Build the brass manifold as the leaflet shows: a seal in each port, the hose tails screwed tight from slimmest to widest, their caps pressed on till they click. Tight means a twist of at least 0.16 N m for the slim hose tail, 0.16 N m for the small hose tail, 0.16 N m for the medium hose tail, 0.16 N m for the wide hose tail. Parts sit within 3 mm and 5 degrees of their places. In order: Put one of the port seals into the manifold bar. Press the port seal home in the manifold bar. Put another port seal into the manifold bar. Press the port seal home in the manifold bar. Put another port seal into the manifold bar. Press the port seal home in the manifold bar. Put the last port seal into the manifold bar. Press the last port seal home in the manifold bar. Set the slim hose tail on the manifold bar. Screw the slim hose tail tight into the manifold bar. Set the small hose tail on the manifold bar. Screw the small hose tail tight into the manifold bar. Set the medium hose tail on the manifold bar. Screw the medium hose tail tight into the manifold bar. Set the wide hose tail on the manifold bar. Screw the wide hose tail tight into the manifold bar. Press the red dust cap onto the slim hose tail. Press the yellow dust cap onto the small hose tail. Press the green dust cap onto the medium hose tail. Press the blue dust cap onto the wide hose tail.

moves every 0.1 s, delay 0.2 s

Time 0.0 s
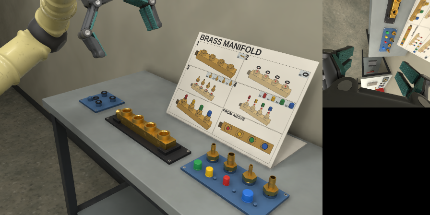C526 R484543411542590488581469550112e413560503

hold
R500497500
R500490500e500490500
R499482500e500482500
R499476500e500477500
R499475500e500476499
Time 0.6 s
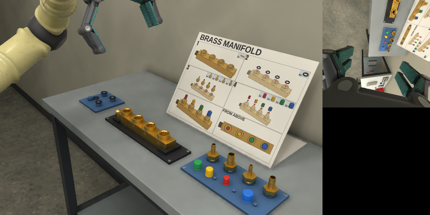C526 R484540411542590488581469550112e413559503

R500477500e500477500
R500483500e500482501
R500491500e500490501
hold
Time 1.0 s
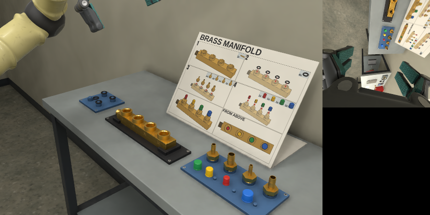C526 R484529411542590488581469550112e413548503

R500500501
hold
R499499500
hold
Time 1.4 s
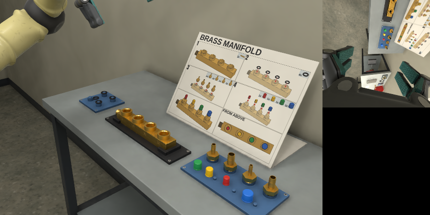C526 R484529411542590488581469550112e413546503

R500500499
R500501498501501500500
R501502496502503500500e500496499
R502503493503505500500e500493498
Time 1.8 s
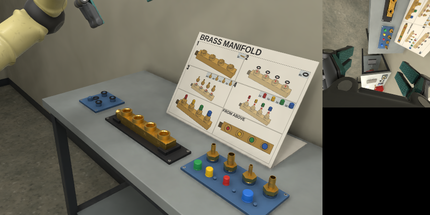C526 R484529411542590488581469550112e413546503

R502504491504507499500e500493498
R502506489504509499500e500492497
R503508487505510499500e500490496
R504509485506512499500e501488494
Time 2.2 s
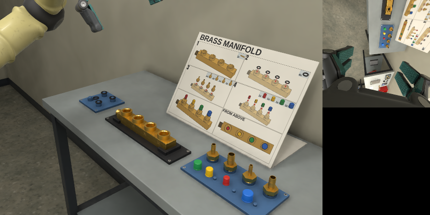C526 R485530407541590489585466541112e413544502

R504511483507514500500e501486493
R504513481508515500500e500483493
R504515481509517499500e500482492
R504518481510518499500e500482492
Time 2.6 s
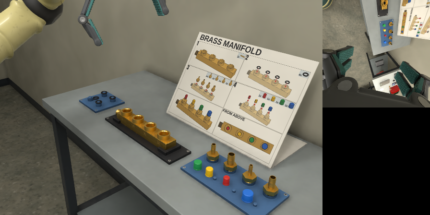C526 R487535401540591490591463521112e414538500

R504519481510519500500e499480491
R504521481510520500500e498479489
R503523482510521500500e497479489
R503525483511522501500e497477488
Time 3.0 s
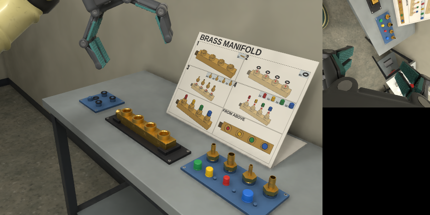C526 R489543392538592493592462489112e414530496

R503527484511523501500e497475487
R503529486511524501500e496475486
R504530489511524501500e495474485
R506532491511524500500e494473483
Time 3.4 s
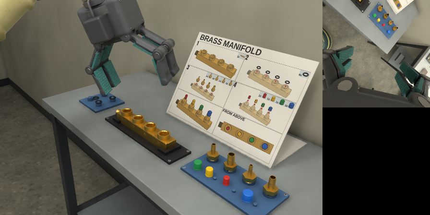C526 R491555384535594497582468452112e413520490

R509536493511524499500e492471481
R513537497511524497500e491469478
R519536502510522494500e489468477
R523533506508520491500e487469477
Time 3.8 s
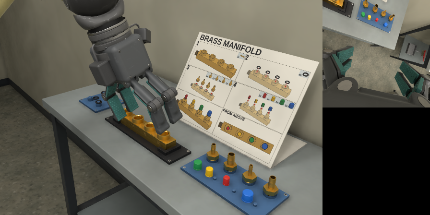C526 R494570381534594501558479421112e411508483

R523529508506518489500e487471478
R522524511505516489500e486473478
R519520514505515489500e486474478
R515518516505516490500e485476478
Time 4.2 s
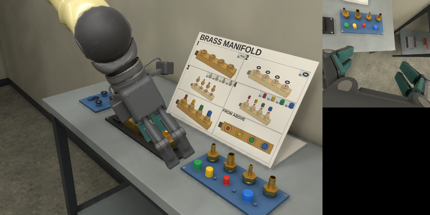C526 R504585383546589500530484406112e406495473

R511516516505516491500e485477478
R507514518505516491500e485478478
R503512520505516492500e484479478
R499509522505515494500e483480479
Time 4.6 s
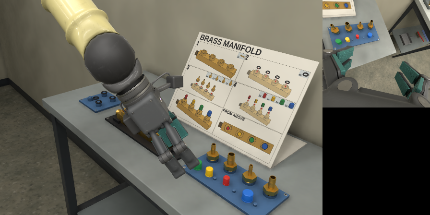C526 R510593390557582494504489401112e401485463

R496506524504513495500e483482480
R494503525502511496500e482484482
R492500526501509496500e481486484
R492497528500507496500e481487486
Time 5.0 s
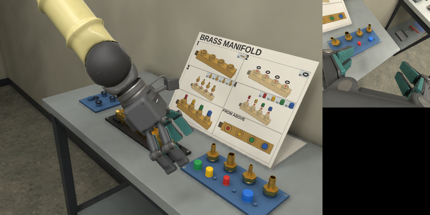C526 R509597398562577486484495401112e394476454

R492494528499505497500e481488488
R492492528498504497500e482490489
R492490527497502496500e482491490
R492490525497502496500e483493491
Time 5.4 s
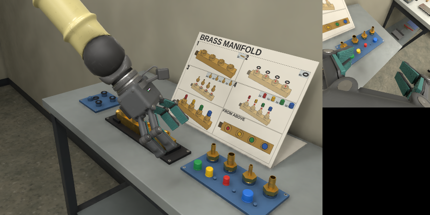C526 R506596411564573478471496404112e385471449

R492489522498501497500e485494492
R493490520498501497500e487495494
R494490517498501497500e489496495
R494492515498501497500e490497496
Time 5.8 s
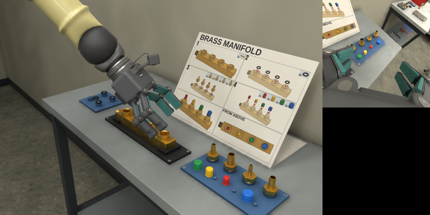C526 R502591421567569473468493405112e378468446

R495493511499500498500e492497497
R496495508499500498500e494498498
R498497505e497499498
R499499503
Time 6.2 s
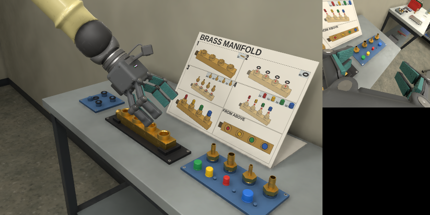C526 R500588427570565470467492406112e373466444

hold
hold
hold
R494502510500498502460
R488505521499496504460
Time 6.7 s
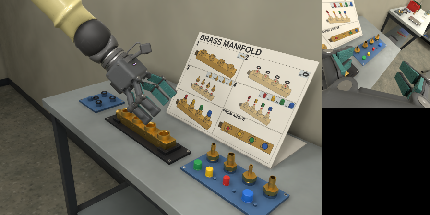C526 R499587428570564470467492406112e372466443

R483507531498493507460e506489469
R479509540497489510460e515486457
R477510544497487512460e519488456
R476511545497486512474e524492460
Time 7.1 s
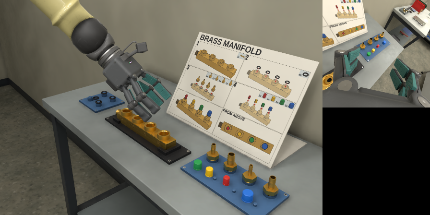C526 R495589436568568473473488404079e373463437

R475511546497485512500e527496465
R475511547498484511500e529498470
R476512546499484511500e530502475
R475512546499484511500e532504480
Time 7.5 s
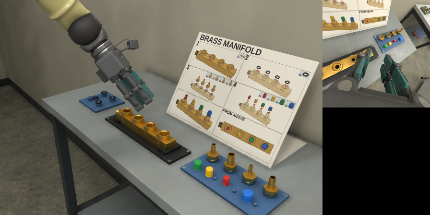C526 R486593453561577480492481402036e382460421

R476511546499484510500e533506484
R476511546500484509500e534508488
R475512546501483509500e534510492
R475511546501483509500e534511496
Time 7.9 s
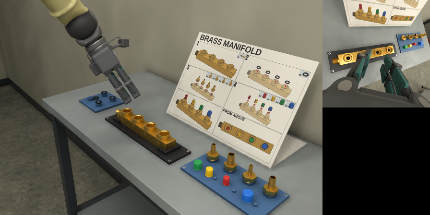C526 R475598473552585491518479404036e394461414

R475511546501483508500e535513499
R476512546502482507500
R476512546503482507500
R475511546503482507500e533518507
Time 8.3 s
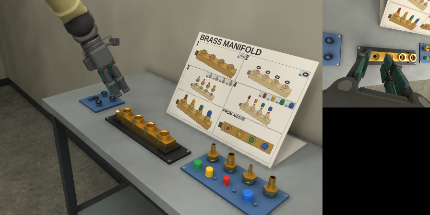C526 R463604495540592504547484413036e407466413

R476511545503482506500e534520508
R478512541504482505500e532520509
R482512534504484504500e529519507
R486512526504486504500e525518506
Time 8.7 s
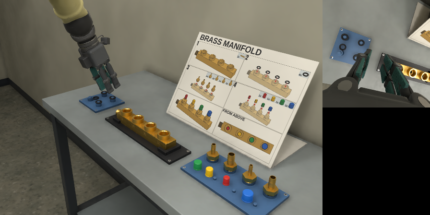C526 R452609515528595516569492428036e420473417

R491511516503490503500e519514503
R496510507502494502500
R498506503502497501500
hold
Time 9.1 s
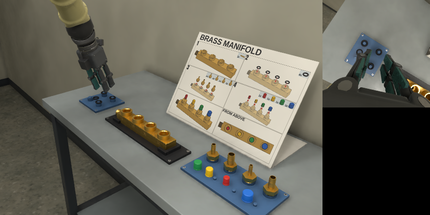C526 R446614527519595525582499443036e430480420

hold
hold
hold
hold
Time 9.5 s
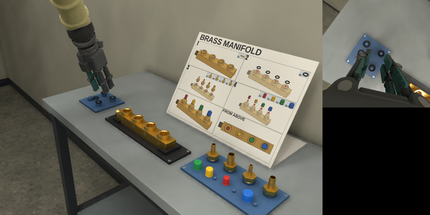C526 R445615527517595527584500445036e432481420

R500500500
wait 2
R498506498
R496513496500499500500
R495517496
R495518496
